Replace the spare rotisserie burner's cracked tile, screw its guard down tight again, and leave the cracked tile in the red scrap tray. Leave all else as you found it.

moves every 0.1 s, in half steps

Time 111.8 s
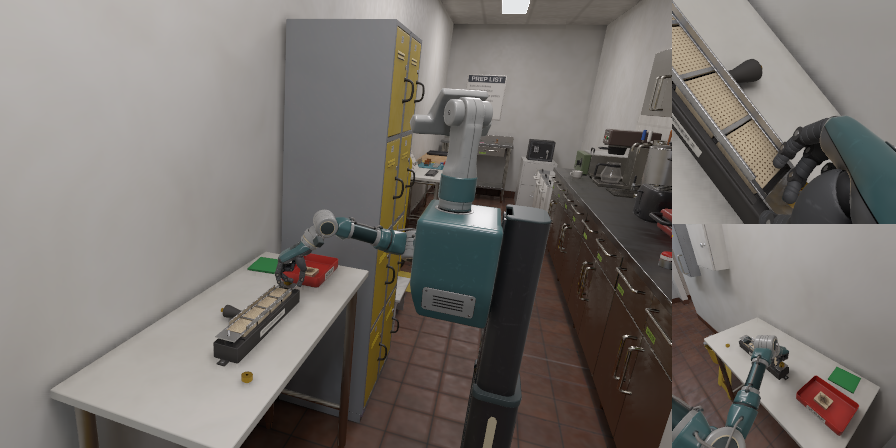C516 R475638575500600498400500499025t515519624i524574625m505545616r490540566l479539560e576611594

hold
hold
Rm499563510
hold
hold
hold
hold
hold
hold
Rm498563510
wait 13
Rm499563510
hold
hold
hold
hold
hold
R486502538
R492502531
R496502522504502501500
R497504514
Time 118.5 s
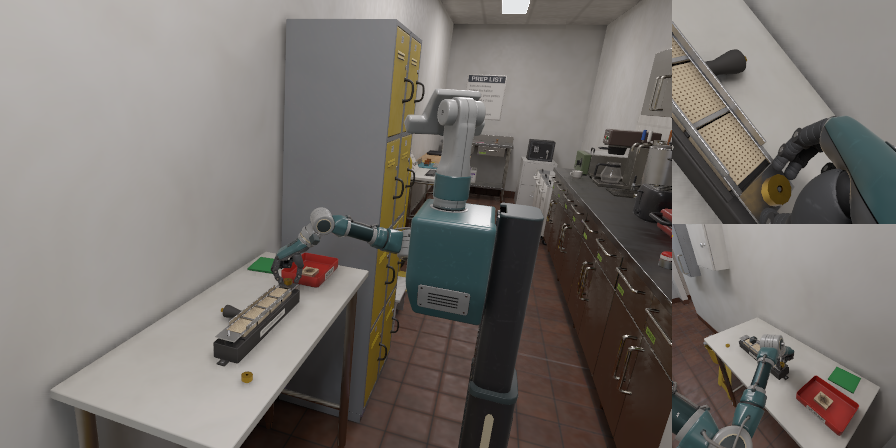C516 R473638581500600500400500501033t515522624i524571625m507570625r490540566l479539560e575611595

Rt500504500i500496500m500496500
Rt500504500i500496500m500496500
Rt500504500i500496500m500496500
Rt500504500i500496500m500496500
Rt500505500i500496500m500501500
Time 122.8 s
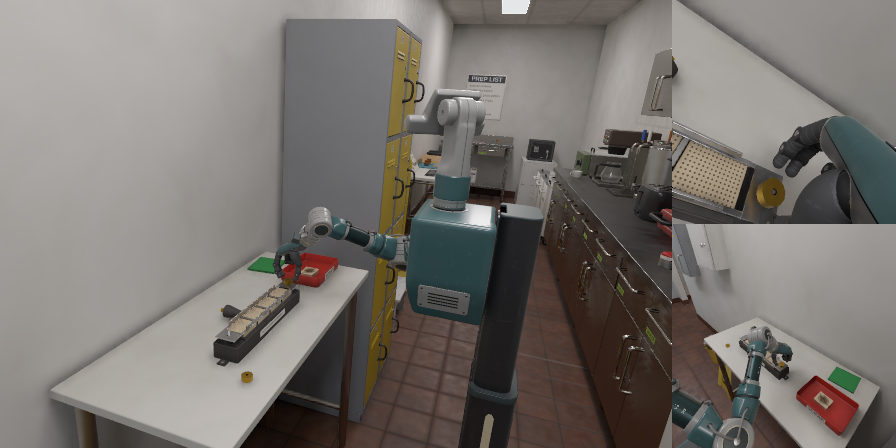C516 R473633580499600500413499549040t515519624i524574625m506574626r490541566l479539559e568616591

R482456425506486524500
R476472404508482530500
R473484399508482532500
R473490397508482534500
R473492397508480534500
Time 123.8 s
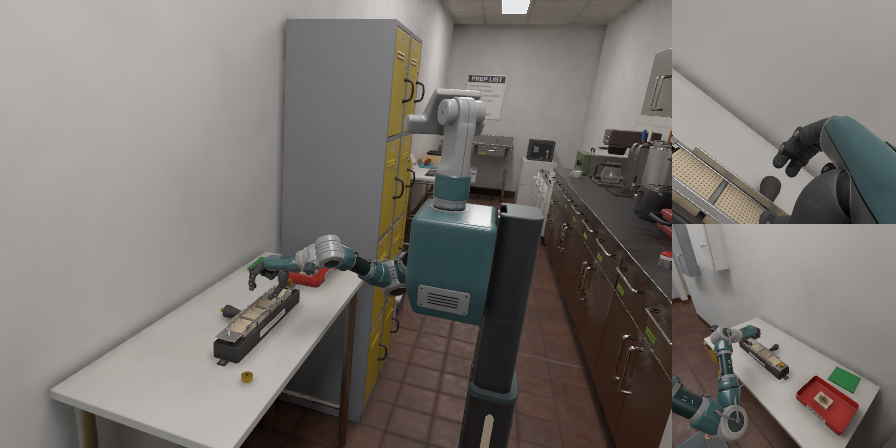C516 R459626529456590503412456518040t515519624i524574625m506574626r490540566l479539559e557632573

R489524390505480487500e443516448
R493530391504482478500e435510445
R497534391503482472500e432504440
R499536392502482468500e433500434
R498536394502482468500e434496430
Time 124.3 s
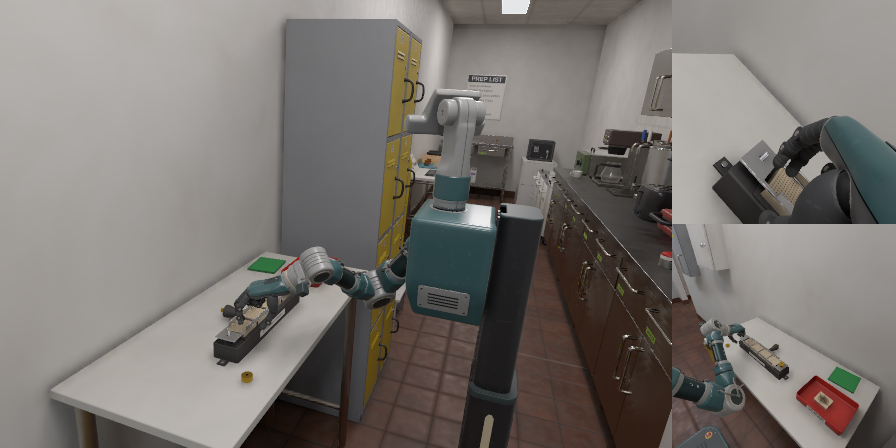C516 R458635501474597500403474501040t515519624i524574625m506574626r490540566l479539559e540634557

R498538394502484468500e439494427
R497536400502484468500
R498528418503488474500
R499520443501490482500
R502510470
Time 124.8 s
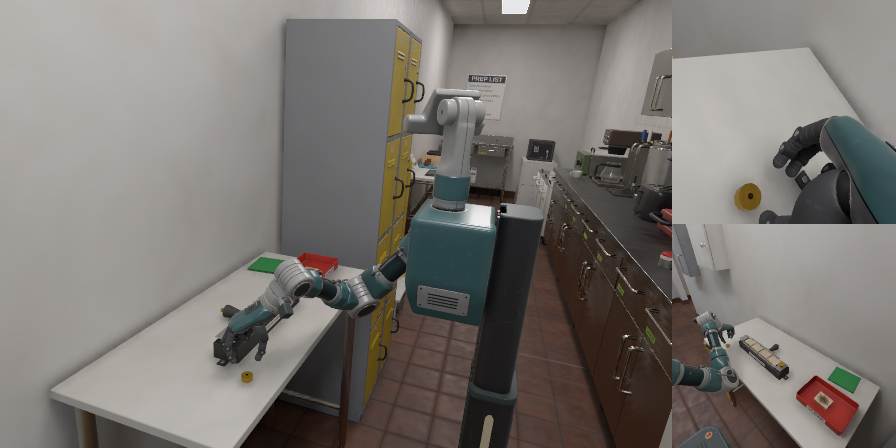C516 R458643478499600501401499488040t515519624i524574625m506574626r490540566l479539559e528632540

hold
hold
R500498500500500500500
R500500498
hold
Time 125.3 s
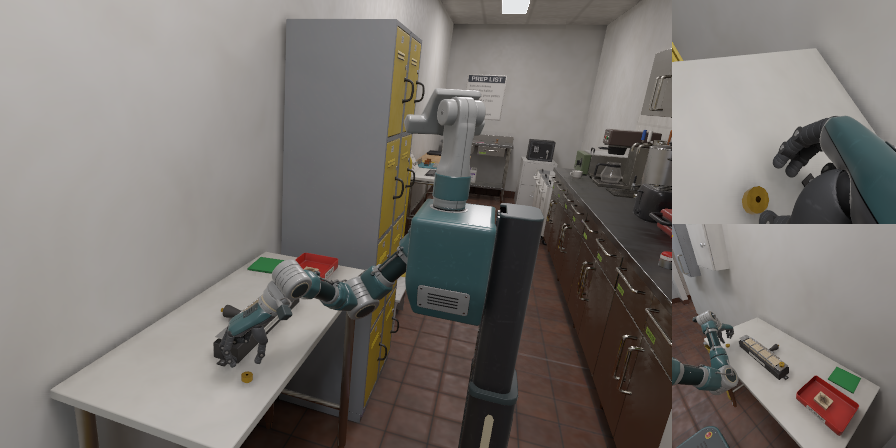C516 R458643477500600500401500487040t515519624i524574625m506574626r490540566l479539559e527632539

R504516499
R506530499
R506538501
R504534499500498500500
R504530499
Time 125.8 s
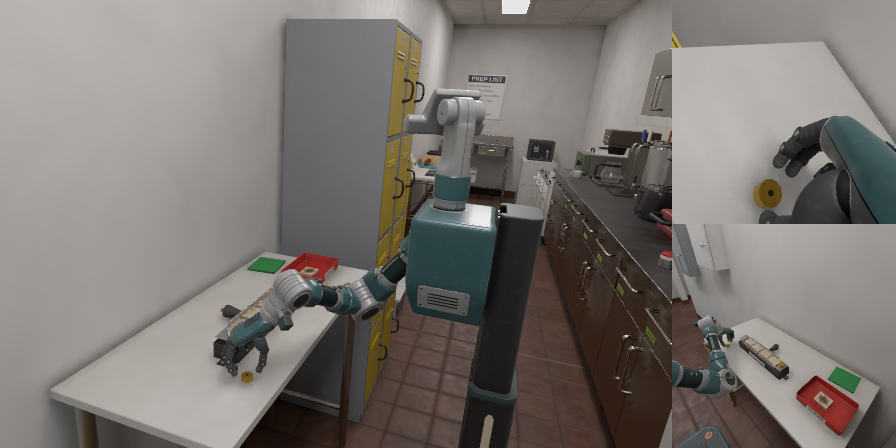C516 R458650477500600500401500487040t515519624i524574625m506574626r490540566l479539559e531635540

R502524498
R502514500
hold
hold
R501500496
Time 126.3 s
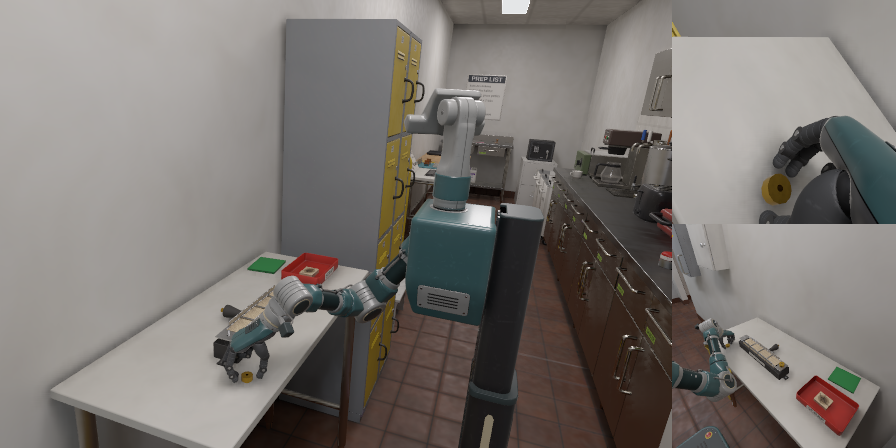C516 R459654477500600500401500487040t515519624i524574625m506574626r490540566l479539559e532636540

Rt500502500i500498500m500497499
Rt500505500i500496500m500494499
Ri500496500m500495500
Rt500504500i500496500m500496500
Rt500503500i500496500m500496500
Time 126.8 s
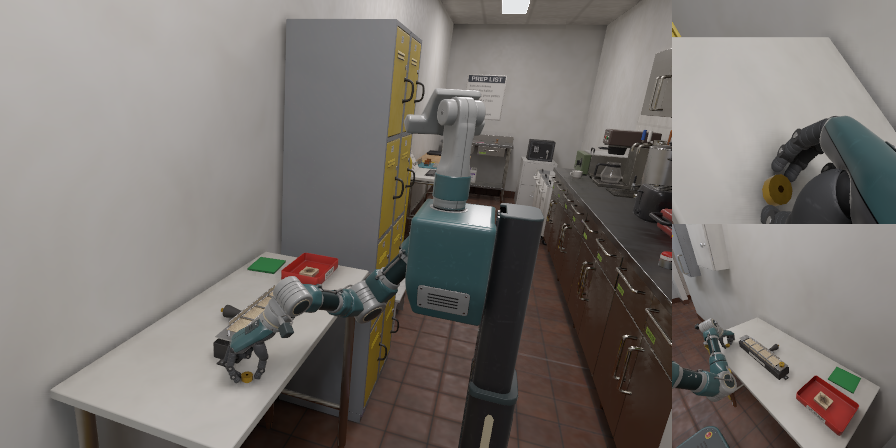C516 R459654477500600500401500487030t515524624i524569625m506568625r490540566l479539559e532636540

Rt500503500i500496500m500495500
Rt500504500i500496500m500496500
Rt500504500i500496500m500496500
Rt500499500i500496500m501500500
Ri499496500
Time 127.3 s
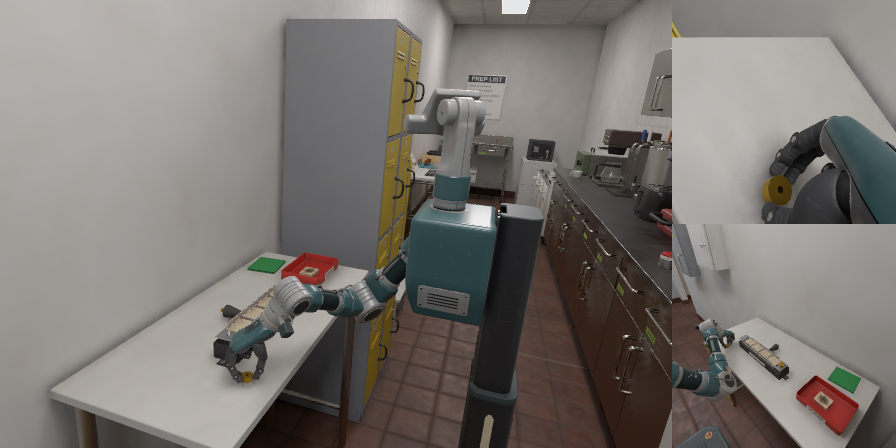C516 R459654477500600500401500487024t515525624i524564625m507564625r490540566l479539559e532636540

Rt500504499i499499500m500498499
Rt501514497i499497499m499494498r500500498l500500499
R502496498t501515497i499497499m499493498r500500497l500500497
R500476498t501515497i499494498l501500497
R500446500t501514496i499493498m500492497r500500497
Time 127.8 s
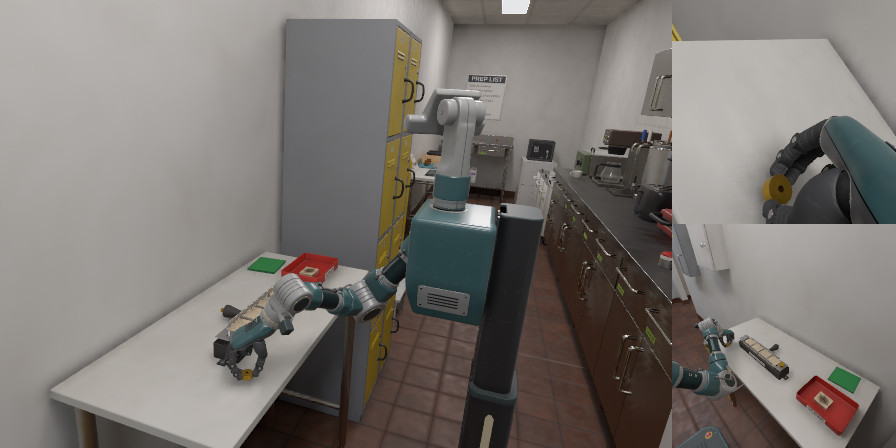C516 R459651477500600500401500487020t515529624i523564625m506564626r490540563l479539557e532635540

R498416502500502500500r500500497l501501498e462474497
R492400509500504500500t501514496l500500498e447456508
R475410532500510500500t501516495i499491497m500490496r500500497l500500498e440434537
R457434561500518500500t501519495l500500498e446422567
R447466583500524500500t501520494i498490497m499489496r500501497l500501498e466432571
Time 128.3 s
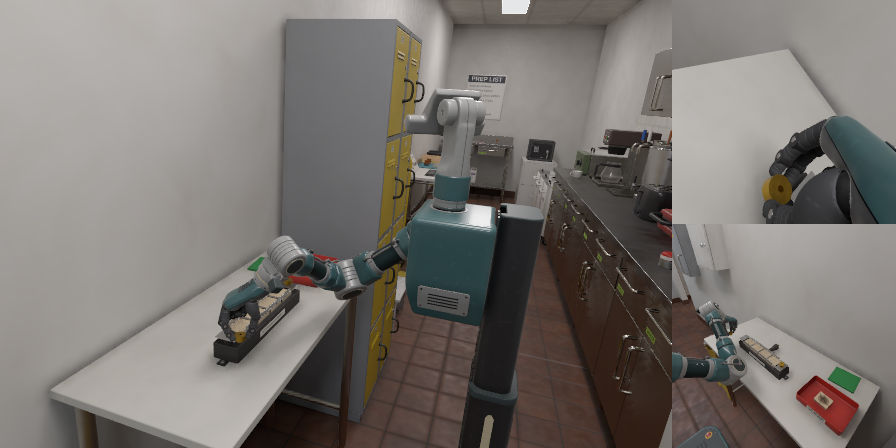C516 R452630486500600500400500496020t515529624i524563625m507564625r491540559l479540553e519622547

R444488587500524500500i498491497l500501498e488458553
R456498569500520500500
R470500547500514500500r499501498l500501499
R485500524500508502500
hold
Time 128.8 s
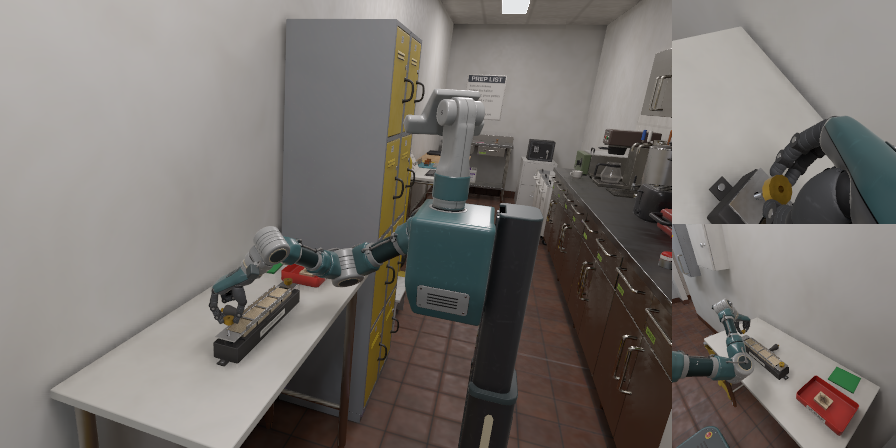C516 R443630500500600499400500510019t515529624i523563625m505563625r490542556l478541551e518616555

Rm500490495r500502499l500501499
R501500496502500500500
hold
hold
R501502496502500500500t500520494
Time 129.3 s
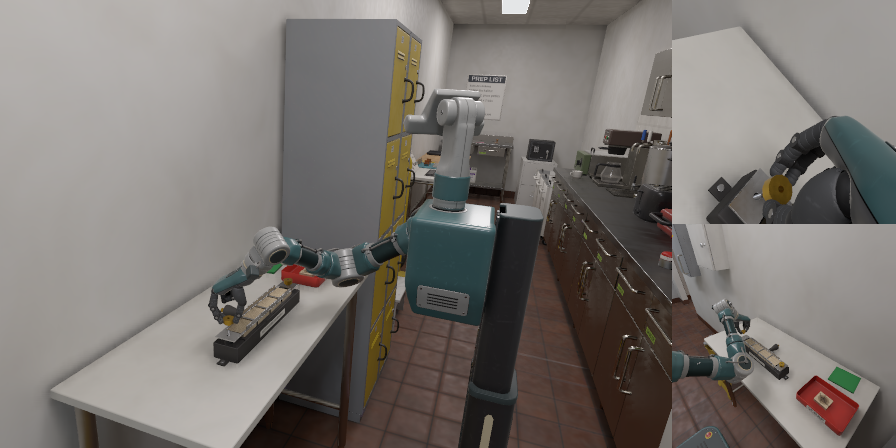C516 R443630500500600500400500510019t515529624i523563625m505563625r490543556l478542551e518616555

R501506496
R501510496504500499500
R501510496504500499500
R501510496504500499500
R501510496504500501500
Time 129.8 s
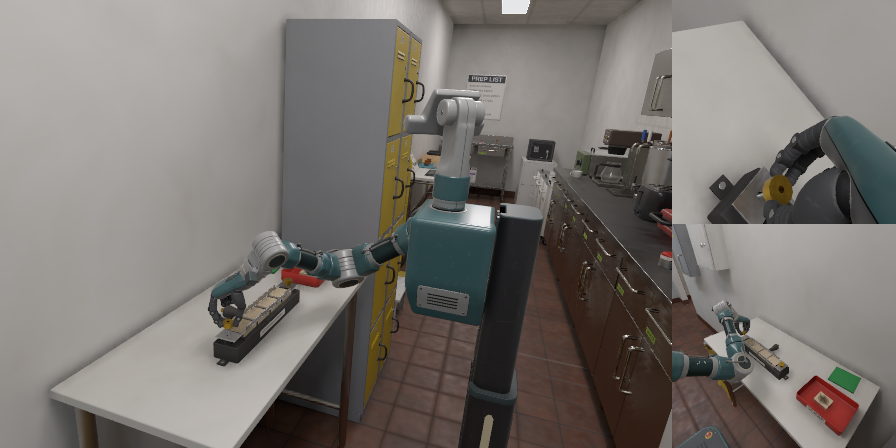C516 R443633500501600503400500510019t515529624i523563625m506563625r490543556l478542551e518617554

R500510498
R500510498
R500510498
R500510498
R502514498
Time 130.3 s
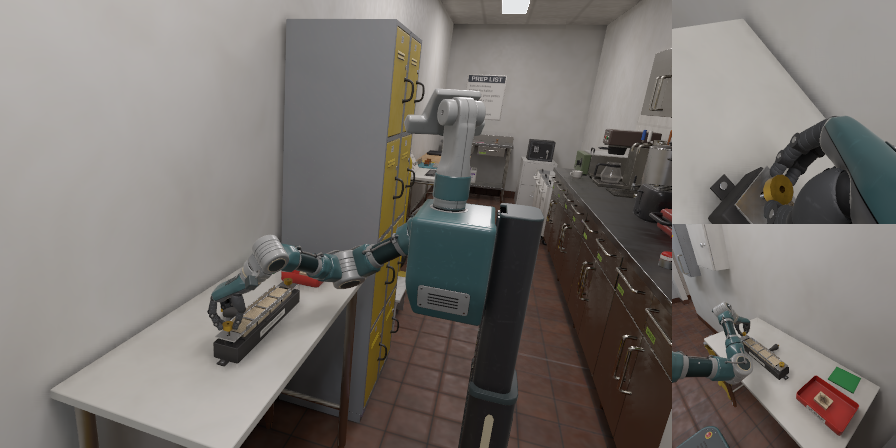C516 R443635500500600504400499510019t514529624i523563625m505563625r490543556l478542551e518617554

R500500498500500500500
hold
hold
hold
hold
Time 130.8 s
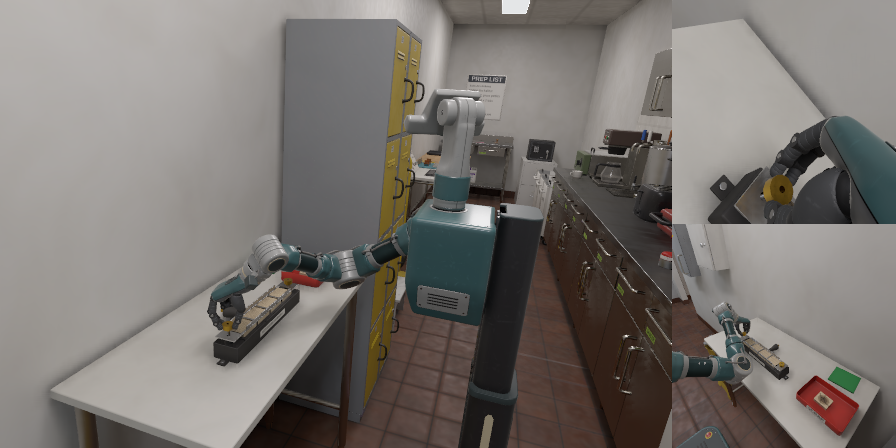C516 R443634500500600504400500510019t514529624i523563625m506563625r490543556l478542551e518617554

hold
R503500496
R503494496500500498500
R503488496
R500488498
hold
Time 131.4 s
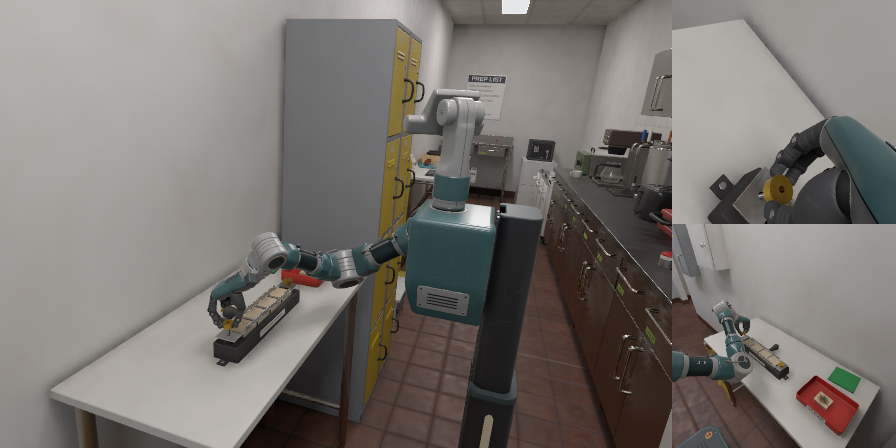C516 R443633500501600504400500510019t514529624i523563625m506563625r490543556l478542551e518617554

hold
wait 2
R502504498
R502508498
R502510498
R502510498
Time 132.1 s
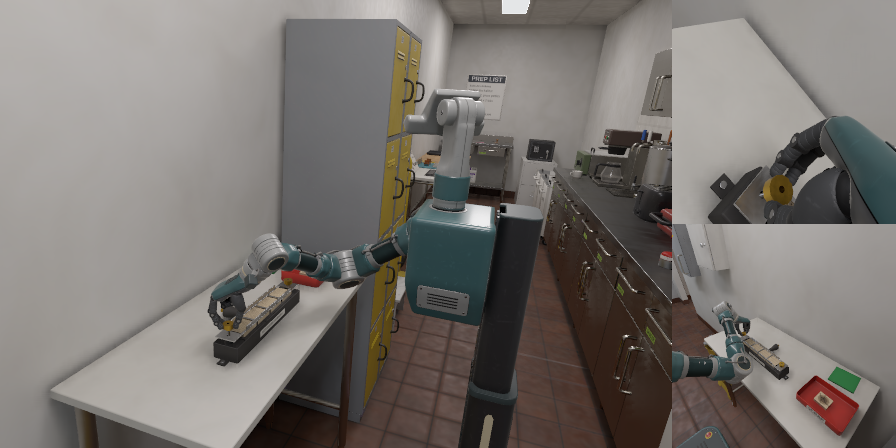C516 R443634500501600504400500510019t514529624i523563625m506563625r490543556l478542551e518617554

R500510498
R500510498
R500508498
R500510498
R500510498
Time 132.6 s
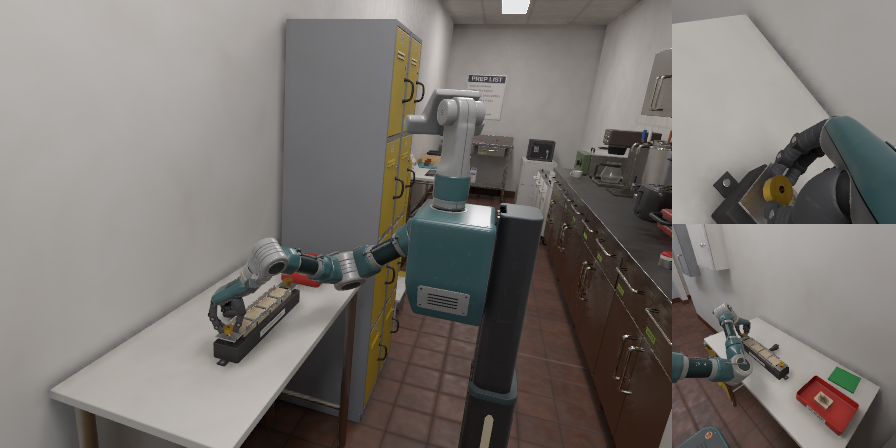C516 R443637500501600504400500510020t514528624i523562625m506563625r490543556l478542551e519618554

R500508498
Rt502521493m500491497
hold
hold
R500504498502500500500
R501506496506500499500
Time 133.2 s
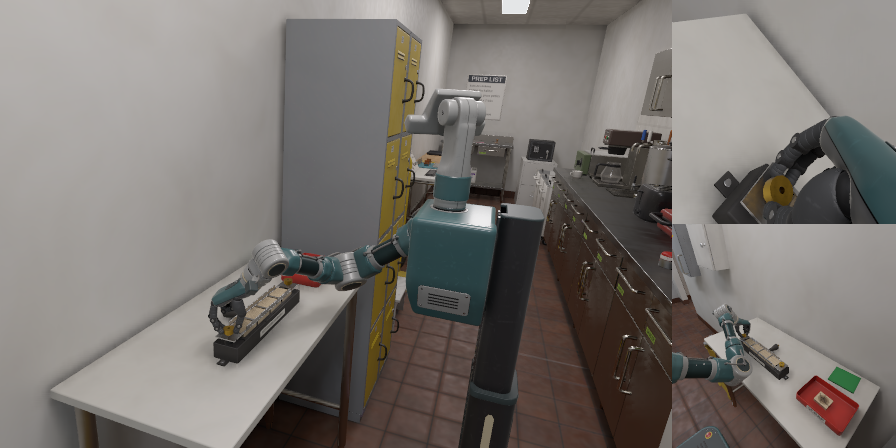C516 R443637500500600504400500510020t514528624i523562625m506563625r490543556l478542551e519619554

R503506496506500499500
hold
R500506498502500500500
hold
hold
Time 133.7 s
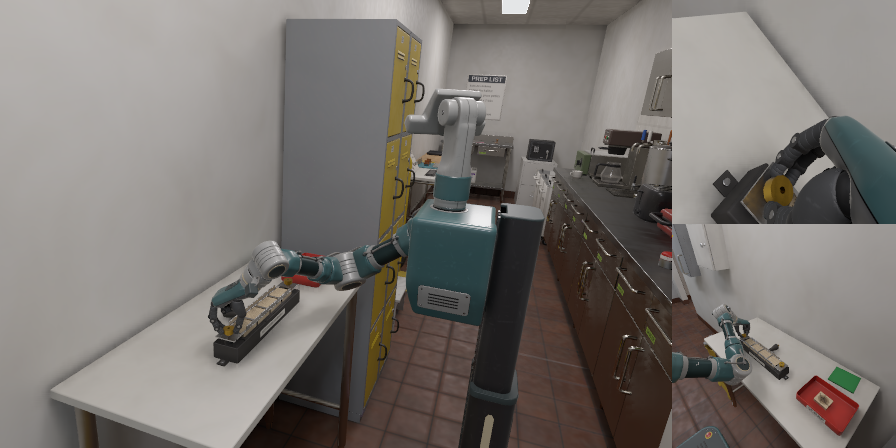C516 R443638500500600507400499510019t514528624i523562625m506563625r490543556l478542551e519618553

R500506498502500498500
R500506498506500499500
R501506496
hold
hold
R500506498504500499500
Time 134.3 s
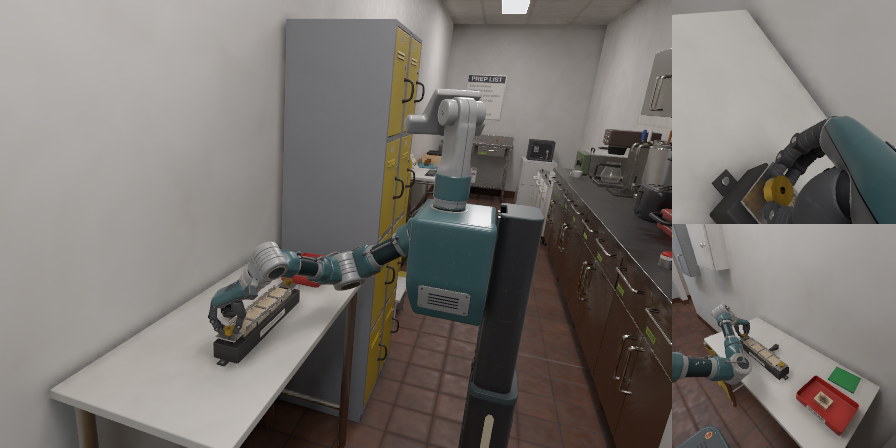C516 R443638500500600510400499510019t514528624i523562625m506563625r490543556l478542551e518618553

R501504496506500499500
R501504496506500499500
hold
hold
R500500498500500500500
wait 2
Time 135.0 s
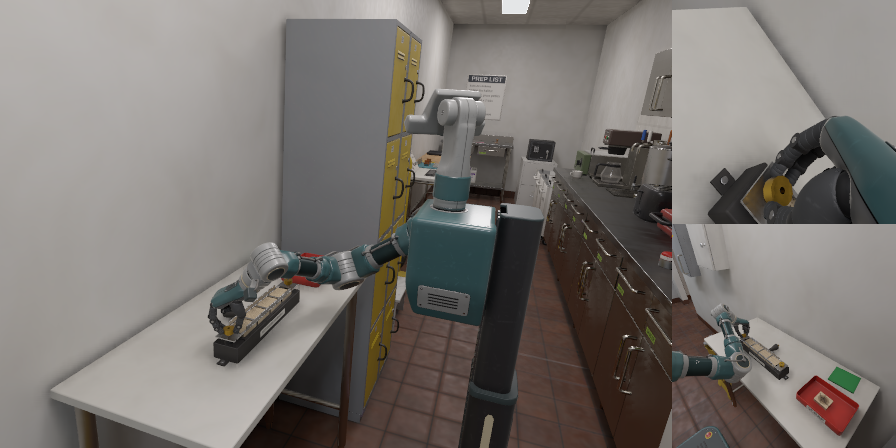C516 R443637500500599513400499510021t514527624i523562625m506563625r490543556l478542551e517617552

hold
R500500498
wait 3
Rt501515496i499495499m500494498
Rt500504499i500498499m500498499
Rt500499500i500501500m500501500
Rt500499500i500501500m500501500
Rt500499500i500502500m500502500
Rt500498500i500503500m500503500
Rt500495500i500507500m500507500r500499502l500499501
Rt501492500i500509501m500509500r500498504l500499503
Rt501495500r500497505l500499504
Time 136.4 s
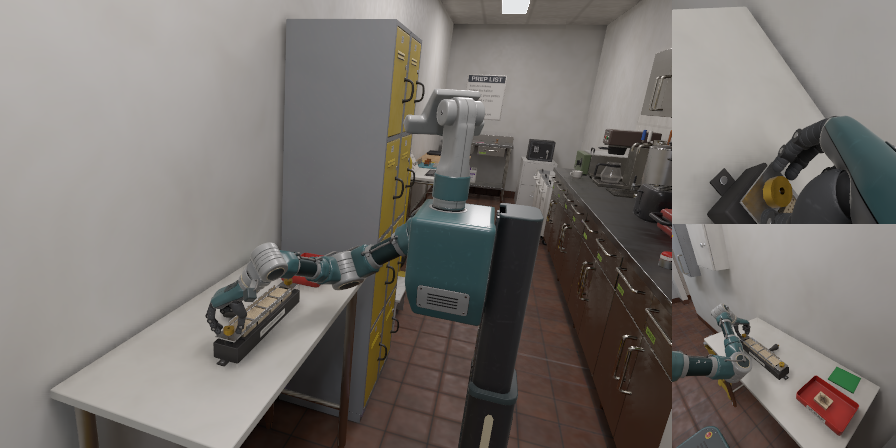C516 R443638500500599513400499510037t514519624i524571625m506572625r490542558l478541553e517617552

R503498496t501498500r500499506l501498506
Ri500502500
Rr500500504l500499502
R502500498498500500500m501500500l500500502
R504498501485500501500r500500502
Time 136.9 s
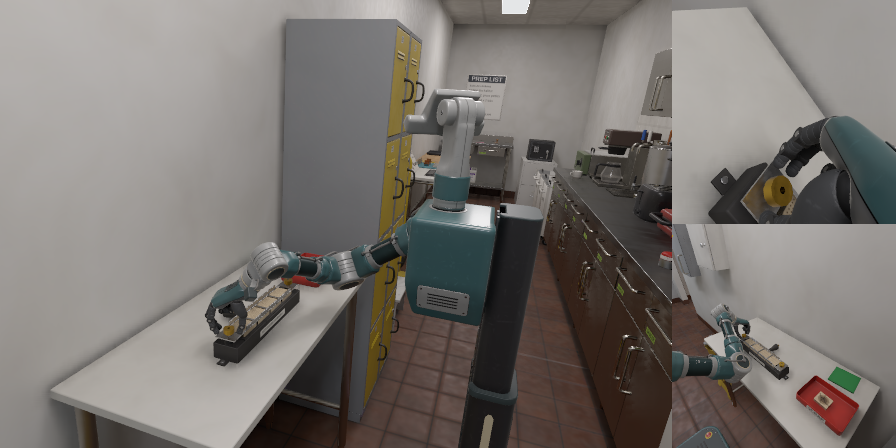C516 R443638499501599511400499510041t515519624i524574625m506574625r490540565l478540558e517617552

R507498504475500501500
R520498502482500500500r500500501
R532500502l501499501
R533498517
R532500533
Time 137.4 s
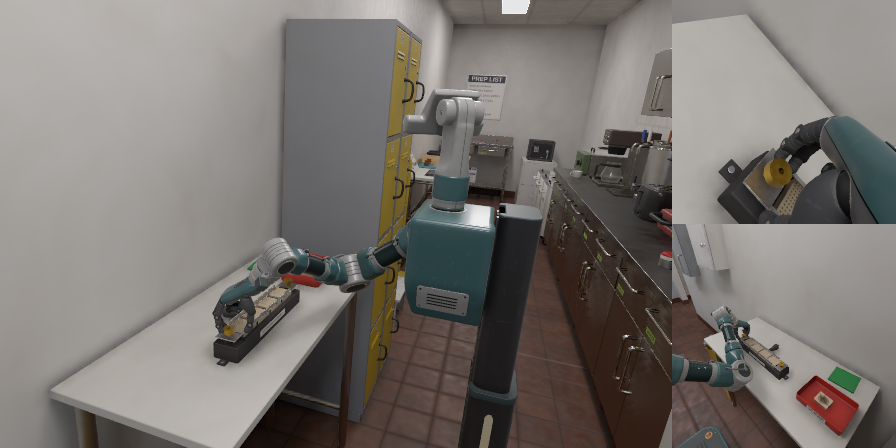C516 R448637502499600500400499510046t515519624i525584626m507577626r490540566l479539560e523621557

R540502526i499492499m499496499
R542502504i498486499
R532502470i499483499
R515500442i500487499
R495500432i501493499
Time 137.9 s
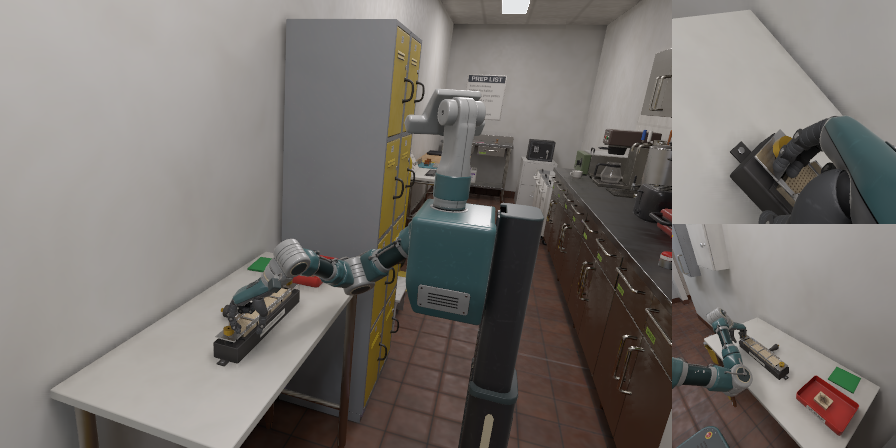C516 R455637499500600501401500511036t515519624i523569625m505571624r490540566l479539560e526623557

R480502443500498500500i501501500
R466506465i501505501m501507502e474488477
R460506494m502509503
R470502531i500504501m502508503
R490500551m501506502
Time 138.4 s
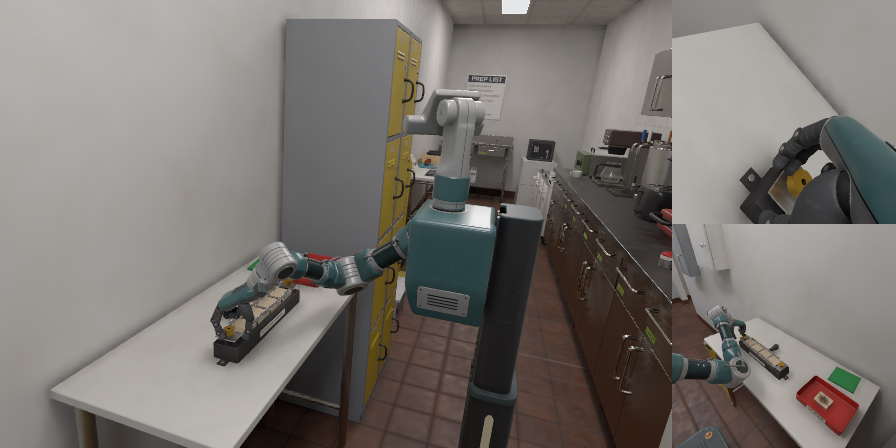C516 R447637495500600500400500508042t515519624i524574626m509578626r490540566l479539560e521621552

R510500563i500501500
R525502558m498496499
R538502536m498493498
R544502507i497486499m499495499
R532502470i498483498
